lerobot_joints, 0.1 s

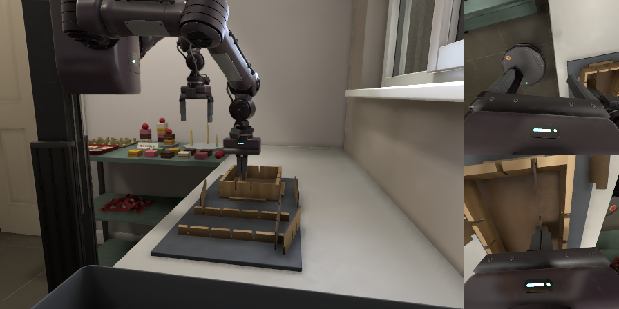R joints 87 25 -114 91 -64 -4 82, 465 -103 49, 0 0 -100, -96 28 0, 2. L joints 132 38 -130 139 -59 12 -120, 321 151 210, -1 0 -100, 84 -54 0, 110. Torso joints 740. Base. Camera 345 -1030 301, 9 98 -19, 100 -9 0
{"right_j1.pos": 86.8, "right_j2.pos": 25.4, "right_j3.pos": -113.9, "right_j4.pos": 91.4, "right_j5.pos": -64.4, "right_j6.pos": -3.7, "right_j7.pos": 82.3, "right_grip.pos": 2, "left_j1.pos": 131.5, "left_j2.pos": 38.1, "left_j3.pos": -130.3, "left_j4.pos": 138.9, "left_j5.pos": -58.7, "left_j6.pos": 12.4, "left_j7.pos": -120.2, "left_grip.pos": 100, "t1.pos": 739.7, "forward.pos": 0.0, "left.pos": 0.0, "turn_left.pos": 0.0}

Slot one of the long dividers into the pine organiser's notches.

{"right_j1.pos": 86.8, "right_j2.pos": 25.3, "right_j3.pos": -113.9, "right_j4.pos": 91.4, "right_j5.pos": -64.5, "right_j6.pos": -3.6, "right_j7.pos": 82.4, "right_grip.pos": 16, "left_j1.pos": 131.5, "left_j2.pos": 38.1, "left_j3.pos": -130.3, "left_j4.pos": 138.9, "left_j5.pos": -58.7, "left_j6.pos": 12.4, "left_j7.pos": -120.2, "left_grip.pos": 100, "t1.pos": 739.7, "forward.pos": 0.1, "left.pos": -0.1, "turn_left.pos": 0.0}
